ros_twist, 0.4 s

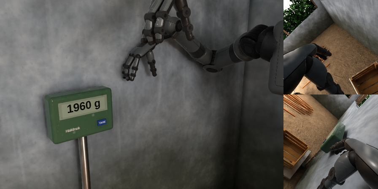R 384 -497 870, 0 0 -100, 100 0 0, 96, tips 17 -13 122, 29 106 123, 6 107 125, -18 107 121. L 595 -112 1034, 0 0 -100, -100 0 0, 96, tips 17 13 122, 29 -106 123, 6 -107 125, -18 -107 121. Camera 986 309 1055, -58 -78 -25, -80 60 -2

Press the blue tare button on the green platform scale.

right_twist: {linear: {x: -0.002, y: 0.001, z: -0.105}, angular: {x: 0.00, y: 0.00, z: 0.00}}
right_gripper: {position: 0.096}
right_thumb: {thumb_x: 0.000, thumb_y: 0.000, thumb_z: 0.000}
right_index: {index_x: 0.000, index_y: 0.000, index_z: 0.000}
right_middle: {middle_x: 0.000, middle_y: 0.000, middle_z: 0.000}
right_ring: {ring_x: 0.000, ring_y: 0.000, ring_z: 0.000}
left_twist: {linear: {x: 0.000, y: -0.001, z: -0.105}, angular: {x: 0.00, y: 0.00, z: 0.00}}
left_gripper: {position: 0.096}
left_thumb: {thumb_x: 0.000, thumb_y: 0.000, thumb_z: 0.000}
left_index: {index_x: 0.000, index_y: 0.000, index_z: 0.000}
left_middle: {middle_x: 0.000, middle_y: 0.000, middle_z: 0.000}
left_ring: {ring_x: 0.000, ring_y: 0.000, ring_z: 0.000}
